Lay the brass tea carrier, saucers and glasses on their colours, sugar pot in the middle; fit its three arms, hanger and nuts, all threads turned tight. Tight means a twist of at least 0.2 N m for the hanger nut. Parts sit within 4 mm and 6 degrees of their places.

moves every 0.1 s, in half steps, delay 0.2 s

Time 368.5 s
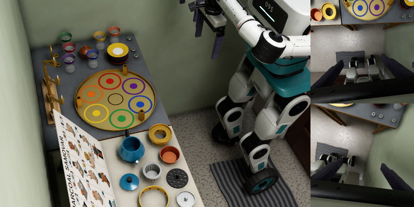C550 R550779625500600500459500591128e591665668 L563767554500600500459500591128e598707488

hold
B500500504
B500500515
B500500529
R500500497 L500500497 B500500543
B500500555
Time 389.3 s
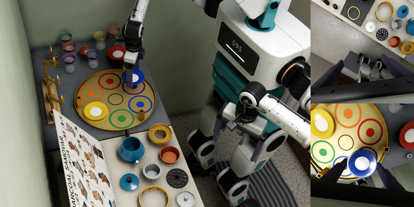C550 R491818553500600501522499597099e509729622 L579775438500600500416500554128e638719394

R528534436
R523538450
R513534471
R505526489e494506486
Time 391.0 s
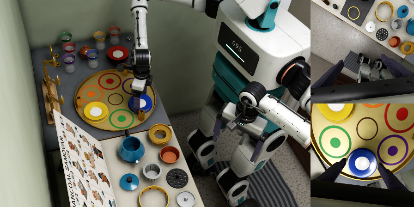C550 R499833533500600500522500598107e497735601 L579775438500600500416500554128e638719394

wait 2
R500492500
R500478500
R500456500
R499440504
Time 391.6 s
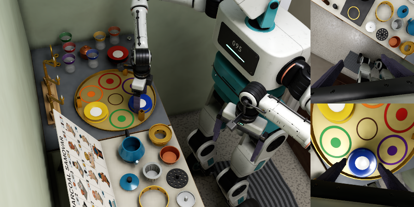C550 R499832533500600500522500597107e497735601 L579775438500600500416500554128e638719394

R491440519501508501500
R484450537503520503509
R474470563503534506500e527486559
R463488583504546507500e537492571
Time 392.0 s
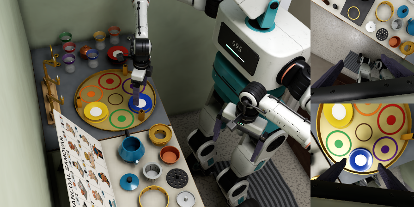C550 R498820535499600501527500596107e499731606 L579775438500600500416500554128e638719394

R459498596504552507500e543500571
R458500597506552508500e547502567
R458500597507552510500e547504558
R459502599509552508500e544504550
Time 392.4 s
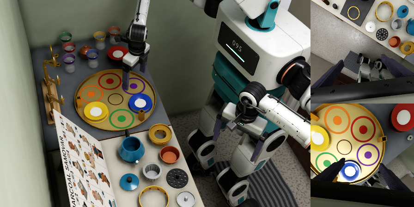C550 R490817554495600505558499582116e507729620 L579775438500600500416500554128e639719394

R456502599509552505500e541502541
R456500599509552505500
R458500597510552507500
R458502597511552505500
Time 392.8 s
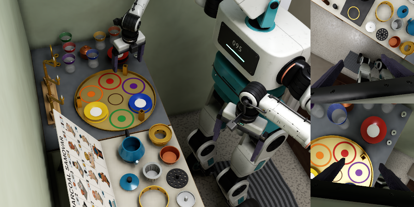C550 R481817576493599513585499553116e518730631 L579775438500600500416500554128e639719394

R460508592510548504500
R466514583509544503500
R475518562507532504500
R483516536506518503500
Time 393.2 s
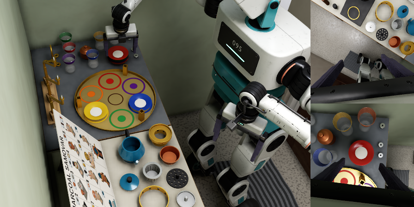C550 R472819599498597522599499513116e523731636 L579775438500600500416500554128e639719394

R492508514503508500500
R497502503
hold
hold
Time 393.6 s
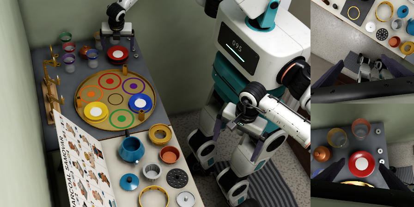C550 R470821604500597525600499504116e523731635 L579775438500600500416500554128e639719394

R500512500
R501524499
R500526500
R499522499
R500514500
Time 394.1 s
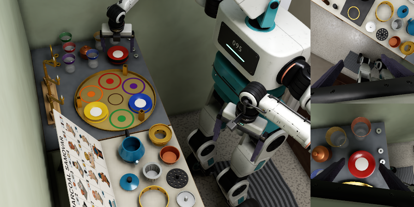C550 R470824604500597525600499504116e522731635 L579775438500600500416500554128e638719394

R499504499500500503500
R500500500
R500500500500500500476
hold
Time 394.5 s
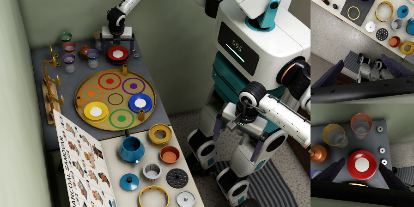C550 R470827604499597525600500504116e521731634 L579775438500600500416500554128e638719394

hold
hold
hold
hold
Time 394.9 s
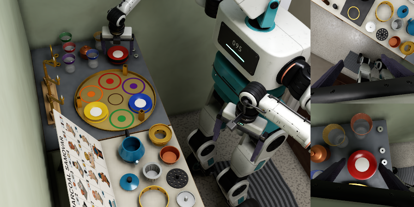C550 R470827604499597525600500504101e521731634 L579775438500600500416500554128e638719394

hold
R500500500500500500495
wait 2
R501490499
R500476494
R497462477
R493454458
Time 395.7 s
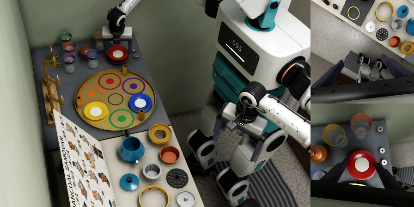C550 R470826603499597525600500504096e521731634 L579775438500600500416500554128e638719394

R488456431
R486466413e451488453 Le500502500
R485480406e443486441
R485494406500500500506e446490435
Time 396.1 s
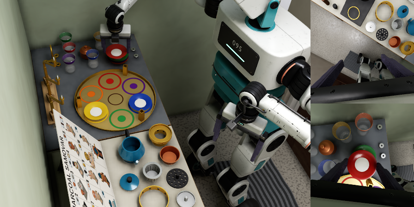C550 R468816592499597525600500504096e515730628 L579775438500600500416500554128e638719394

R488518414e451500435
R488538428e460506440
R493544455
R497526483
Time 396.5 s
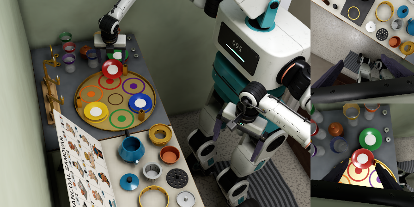C550 R465816574499597525600500504091e505729617 L579775438500600500416500554128e638719394

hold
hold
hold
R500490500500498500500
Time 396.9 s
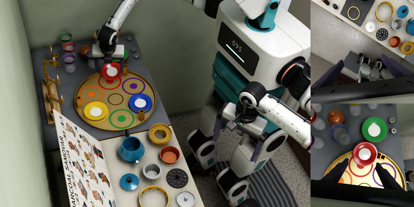C550 R464822569499597525600500504092e502730611 L579775438500600500416500554128e638719394

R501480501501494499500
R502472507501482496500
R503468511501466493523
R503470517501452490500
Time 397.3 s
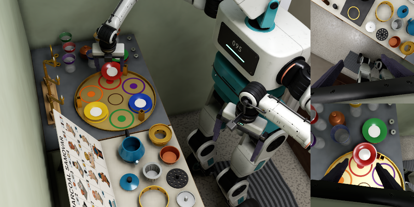C550 R464820569499597525600500506092e502730612 L579775438500600500416500554128e638719394

R505476518503446489500
R506486520503446489500
R506498517501450490500
R502524513501464493500
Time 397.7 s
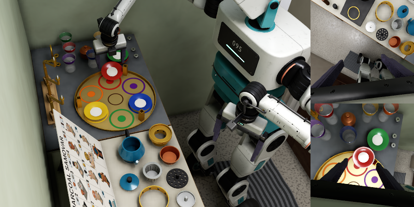C550 R465814572497597525592493538107e505728616 L579775438500600500416500554128e638719394

R502548507500478494500
R502550504e491506492
R500538500
R499518499
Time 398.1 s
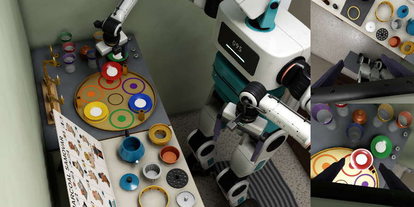C550 R466818575496597525577488562115e507730619 L579775438500600500416500554128e638719394

hold
hold
R500510503
R499520504
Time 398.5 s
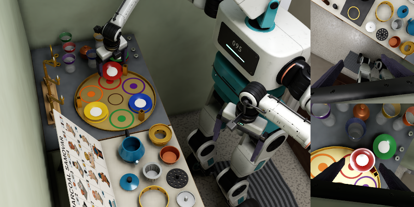C550 R466823575496597525577487563115e506730617 L579775438500600500416500554128e638719394

R499530507
R497534509
R499530507
R500520506
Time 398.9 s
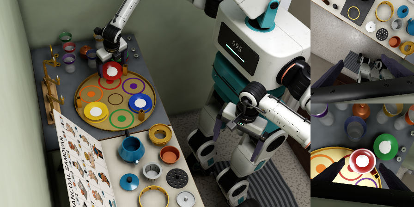C550 R465827576496597525577487563115e505731617 L579775438500600500416500554128e638719394

R500510503
hold
hold
R500498500501500501477
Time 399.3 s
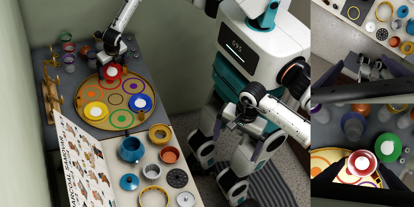C550 R465832577496597524577488563115e505733617 L579775438500600500416500554128e638719394

hold
hold
hold
hold
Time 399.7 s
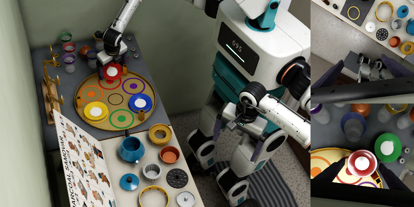C550 R465832577495597525577488563115e505733617 L579775438500600500416500554128e638719394

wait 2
R499500499500500500492
hold
R500500500
hold
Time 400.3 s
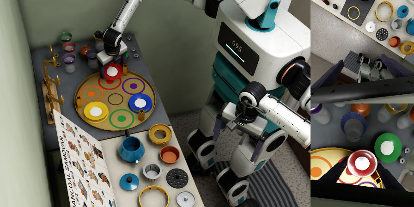C550 R465832577495597525577488563099e505733616 L579775438500600500416500554128e638719394

hold
R499500499
R497498494
R494492492
R493486490
R493476490
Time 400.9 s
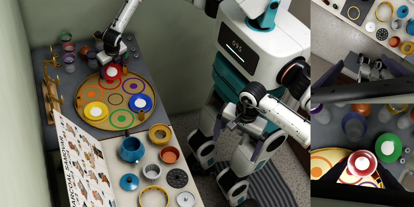C550 R465832577495597525577488563099e505733616 L579775438500600500416500554128e638719394

R493468490499502499500
R484468485494512497500
R475476474487524499500
R476494464483536500500
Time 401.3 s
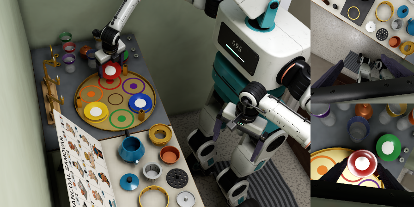C550 R463827574496597525577488562099e504732615 L579775438500600500416500554128e638719394

R485512461477546501500e496502493
R506526470476548502500e509504514
R525528485477544503500e521506533
R527524495483532503500
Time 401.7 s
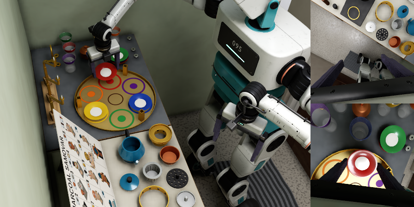C550 R459826567501599510593495537099e504732614 L579775438500600500416500554128e638719394

R518516498490518502500
R508508500
hold
hold
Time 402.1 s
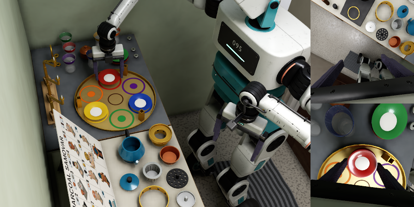C550 R463830565500600500598500518099e507733619 L579775438500600500416500554128e638719394

R500506500
R499510499
R497512500
R497512500500500500510
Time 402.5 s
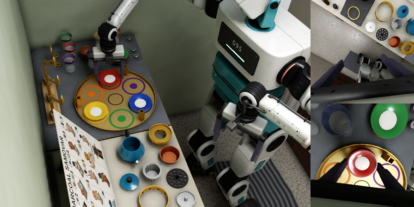C550 R464832565500600500598500518099e507733619 L579775438500600500416500554128e638719394

R500508500500500500508
hold
hold
hold
